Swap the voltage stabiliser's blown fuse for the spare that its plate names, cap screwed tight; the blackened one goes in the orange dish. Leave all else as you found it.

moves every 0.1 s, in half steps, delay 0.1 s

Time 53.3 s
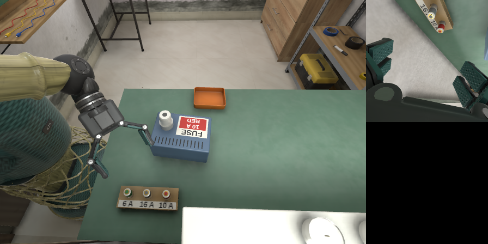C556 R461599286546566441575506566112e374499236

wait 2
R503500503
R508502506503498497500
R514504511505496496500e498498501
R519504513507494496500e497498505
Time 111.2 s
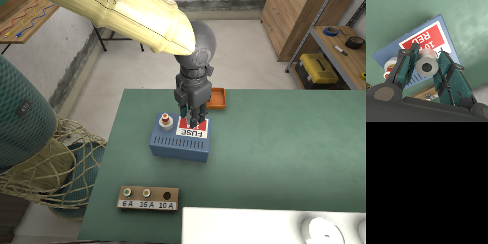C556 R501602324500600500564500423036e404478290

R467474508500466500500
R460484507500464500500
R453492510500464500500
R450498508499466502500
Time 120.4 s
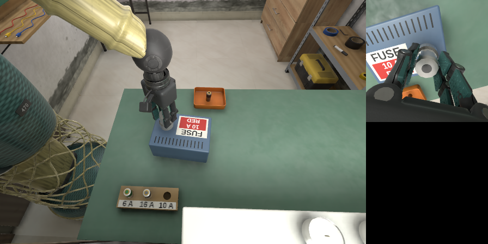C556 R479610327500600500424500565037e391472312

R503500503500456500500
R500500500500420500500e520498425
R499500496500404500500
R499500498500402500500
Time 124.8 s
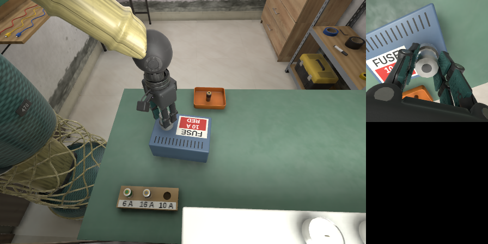C556 R479610327500600500433500574037e391472313

R503500503500498500517
R503500503500488500500
R500500500500454500500
R498498499500420500500e518496428
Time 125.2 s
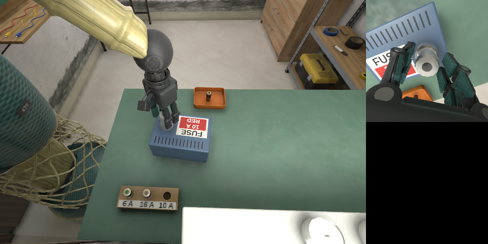C556 R480611328500600500427500568054e392472309

R499500498500404500500
R502500499500402500500e527504415
R501500502500402500500
R498498501500402500500e527512415
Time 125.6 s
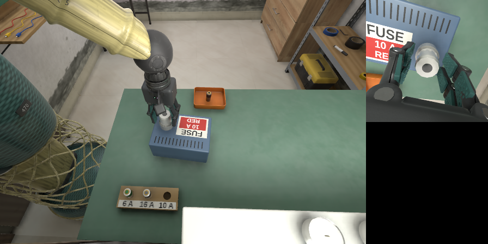C556 R480610328500600500400500502054e397472291

R498500501500402500500
R500500500500408500460e526522424
R500500500500444500460
R500498500500486500460
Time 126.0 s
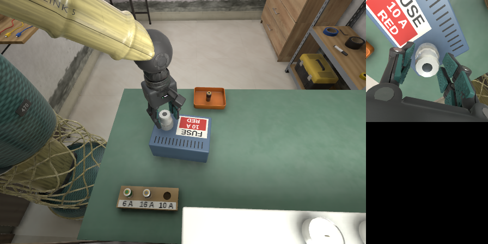C556 R480611328500600500422500437049e402476276

R499500502500540500460
R499500504500584500500e480482566
R499500504500602500500
R499500502502606499500
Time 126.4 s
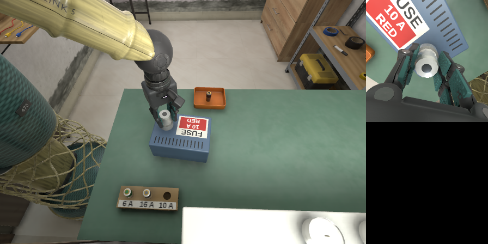C556 R480610327499600500404499471037e398473287

R501502504500606500500e472490589
R501502504500604500500
R501502504500604500500e473500591
R501502504498596501500
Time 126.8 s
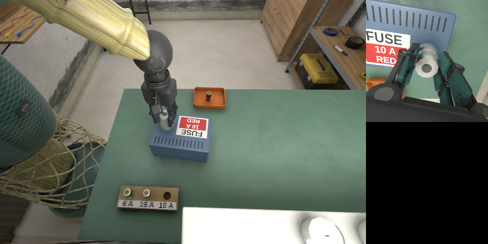C556 R479610327499600501413499548037e392472307

R503502503500562500500
R503500503500526500517
R503500503500504500500e501500504
R502502501498490501500e505498490
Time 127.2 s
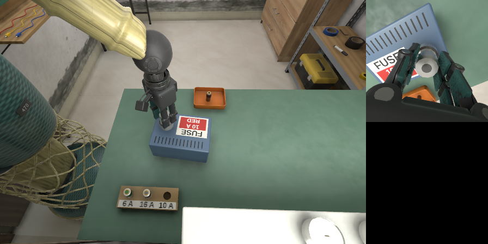C556 R480610328500600501437499578047e391472314

R499500498498456501500
R499498498500420500500
R500500500502404499500e523498414
R500500500500402500500
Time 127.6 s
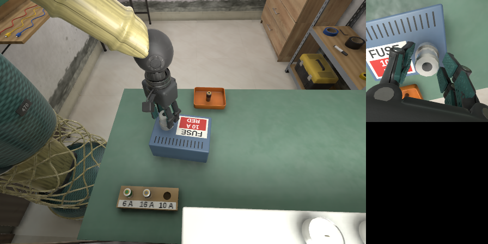C556 R480610328500600500411500545054e394472302

R500500500500402500500e525506414
R499498502500402500500
R500500500500402500500e527516415
R500500500500408500460
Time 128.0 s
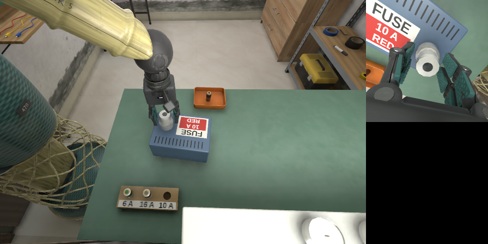C556 R480611328500600500404500471054e400474283

R500500500500442500460
R500500500500486500460
R501500502500540500463e491492528
R501500502500586500500
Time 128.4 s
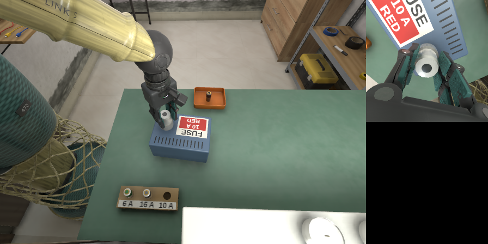C556 R480611327500600500417500444036e401475280

R501500502500604500500e473482585
R501500504500606500500
R501500502500608500500e472490589
R501500502500606500500
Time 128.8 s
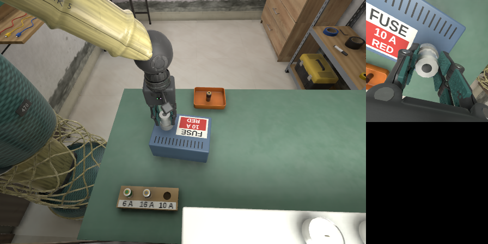C556 R479611327499600500401500517036e395472299

R501500502500600500500
R501500504500594500500e480504573
R503500503500566500500e490504538
R502500501500528500500
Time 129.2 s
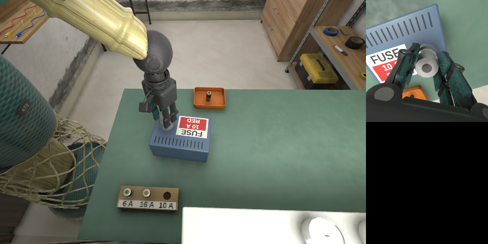C556 R479611327500600500437500578036e391472313

hold
hold
R502500501500498500517
R503500503500490500500
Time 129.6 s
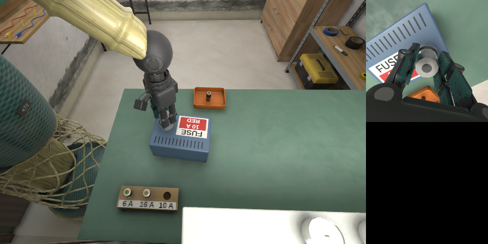C556 R479611327500600500442500582036e391472313

R501500502500456500500
R500500500500422500500e519496430
R499500498500408500500
R499500498500406500500
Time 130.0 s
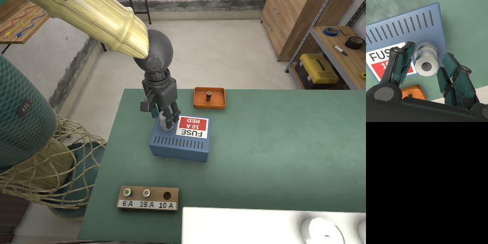C556 R480611328500600500414500551053e394472301

R501498502500404500500e525506415
R501498502500404500500
R499500498500406500500e528516417
R500500500500414500460
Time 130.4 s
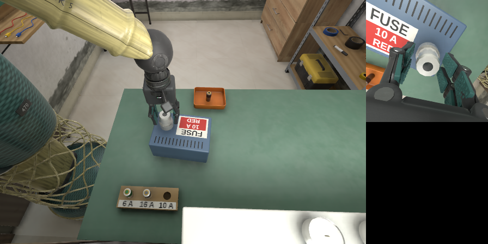C556 R480611328500600500402500480053e400474283

R500500500500446500460
R498500501500486500460
R501500502500538500463
R499500502500580500500e480486560
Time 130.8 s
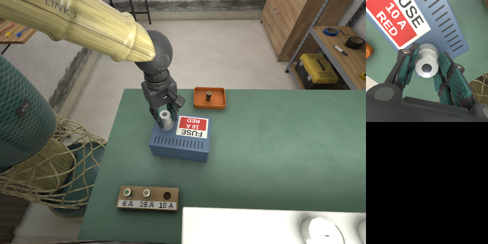C556 R480611327500600500412500453036e401475281

R499500504500596500500
R501500502502600499500
R501502502500602500500
R501502504500600500500e477496584
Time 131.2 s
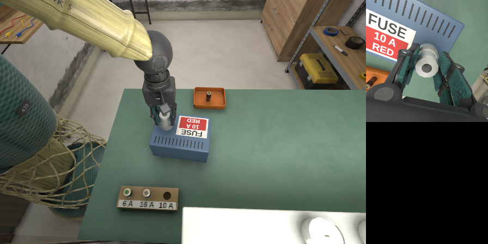C556 R479611327500600500403500523036e395472298

R501502504500598500500
R501502504500592500500
R503502503500560500500
R502500501500524500517
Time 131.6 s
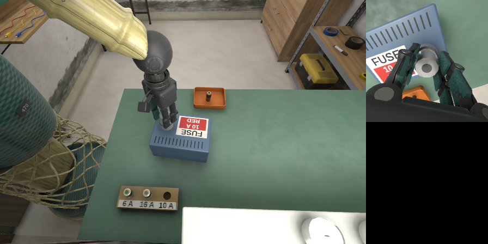C556 R479611327500600500440500580036e391472314

R502500501
R502500501500492500500e504498486
R501500502500456500500e514496456
R499500498500422500500
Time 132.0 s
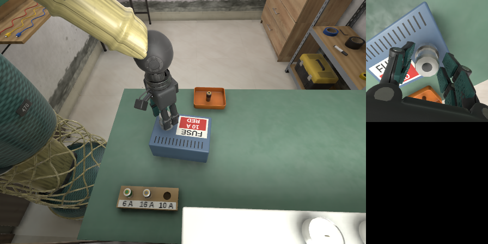C556 R480611328500600500438500578053e392472310

R499500498500408500500
R501500502500404500500e525502414
R501500502500406500500
R499500498500406500500
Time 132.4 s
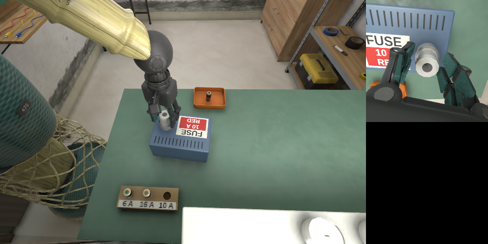C556 R480611328500600500402500519053e397472293

R500500500500406500500e526516417
R501498502500412500460
R500500500500444500460
R500500500500486500460
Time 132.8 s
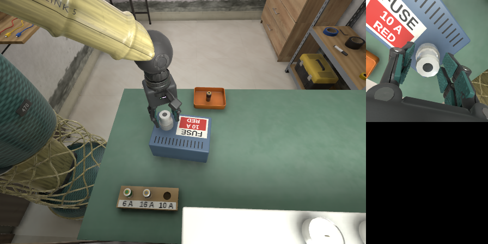C556 R480611328500600500411500454049e401475279

R499500502500536500460
R499500502500578500500e480484560
R499500502500596500500
R501500502500600500500
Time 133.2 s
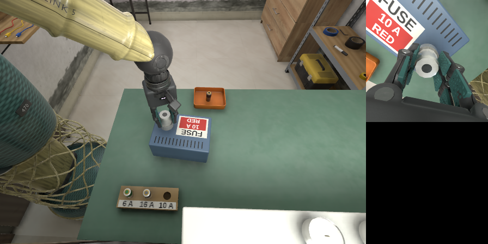C556 R479611327500600500401500487037e398473289

R501500504500602500500e475492585
R501500504500598500500
R501500504500586500500
R501500504500574500500
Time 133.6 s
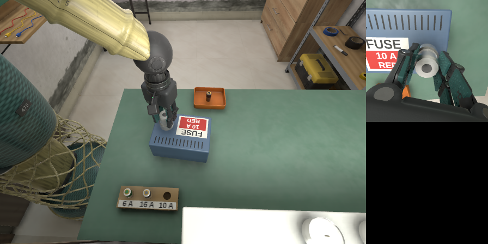C556 R479611327500600500418500557037e393472307

R503500503502558499500
R502500501502544499500e492502529
R500500500500532500500
hold
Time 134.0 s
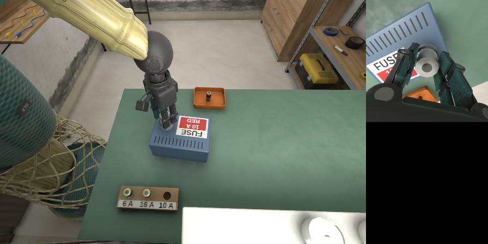C556 R479611327500600500443499582038e391472314

hold
R501500502499502498519
hold
hold
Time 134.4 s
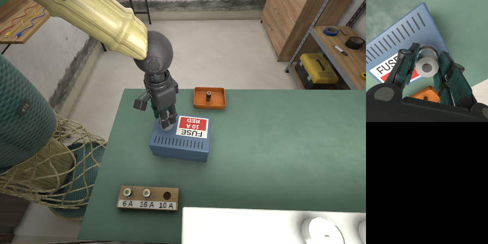C556 R480611328500600500446500584043e391472315

R500500500500502500500
R499494498500500500515
R500466500500496500500
R500436500499490498522
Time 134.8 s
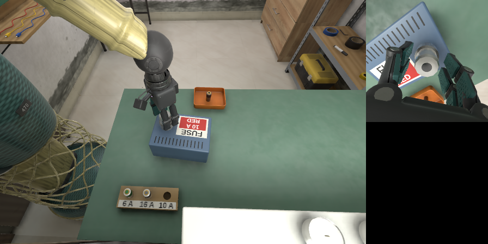C556 R480610328500600500446500584071e389471315

R498420501502484491500e452464470
R500422500503482482520e443460461
R502434499505480476500e441462463
R501448502505480474512e446468464
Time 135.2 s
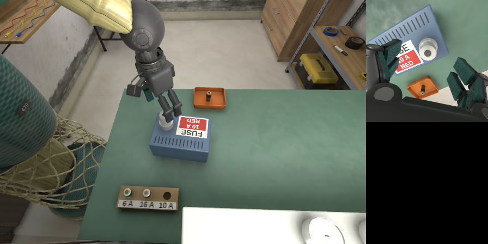C556 R480594328510600502436505577102e377463308

R501458502505482476500e454474465
R501466502505486480500e464480469
R500480500502492487500e480488481
Re493496492
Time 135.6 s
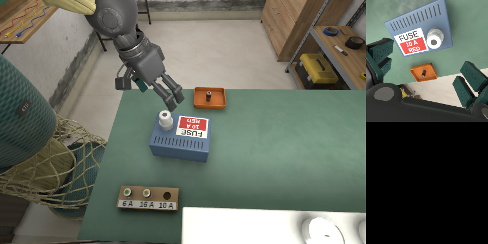C556 R480585328526596507429514569112e369459302

hold
hold
hold
hold
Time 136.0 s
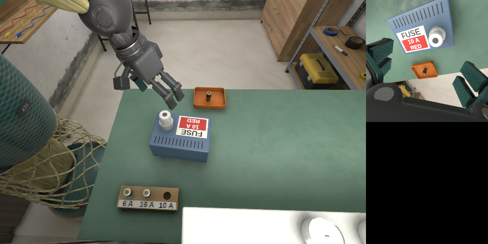C556 R480585328527596507429515568112e369459301

R500500500
hold
hold
hold
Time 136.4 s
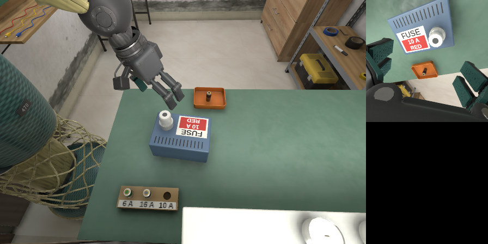C556 R480585328527596507429515569112e369459301

hold
hold
hold
hold
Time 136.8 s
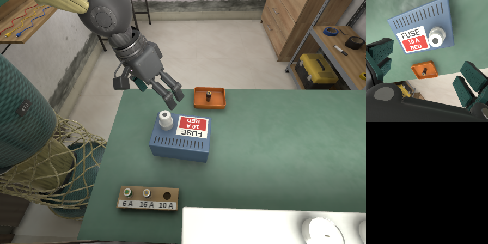C556 R480585328527596507429515569112e369459301

done
